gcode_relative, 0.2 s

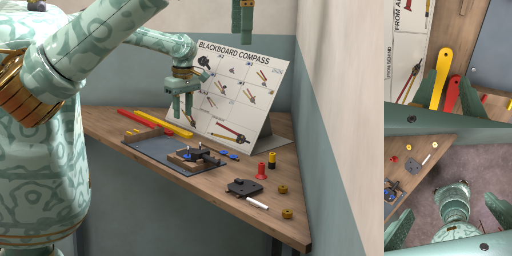R 472 -85 444, 0 0 -100, -10 -100 0, 110. L 449 517 78, -1 0 -100, -87 -49 1, 36. Base. Camera 169 -1223 662, 17 93 -34, 98 -17 0

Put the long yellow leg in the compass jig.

T2 G91 G1 X0.2 Y3.1 Z-13.5
